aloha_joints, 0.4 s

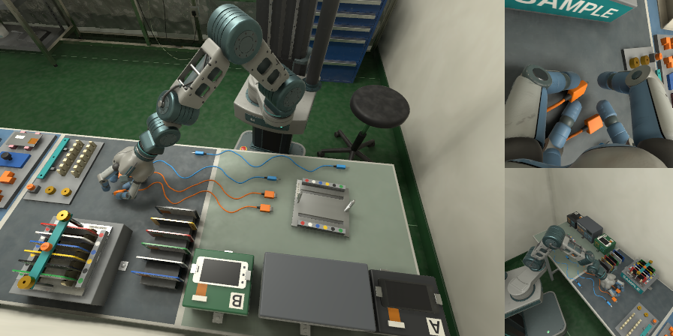R joints -34 70 29 108 9 -4 87, 626 -287 34, 50 -55 -67, -64 -75 15, 39, tips 0 -29 157, 29 0 158, 0 29 157, -28 0 157. Torso joints 518. Base. Camera 822 217 689, -51 -18 -84, -34 94 0
[-0.586, 1.223, 0.500, 1.885, 0.149, -0.068, 1.517, 0.24, 0.000, -0.029, 0.157, 0.029, 0.000, 0.158, 0.000, 0.029, 0.157, -0.028, 0.000, 0.157, 0.518, 0.000, 0.000, 0.000]

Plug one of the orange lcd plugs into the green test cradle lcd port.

[-0.590, 1.218, 0.510, 1.885, 0.155, -0.077, 1.524, 0.06, 0.000, -0.013, 0.151, 0.006, 0.000, 0.148, 0.000, 0.007, 0.148, -0.008, 0.000, 0.148, 0.518, 0.000, 0.000, 0.000]
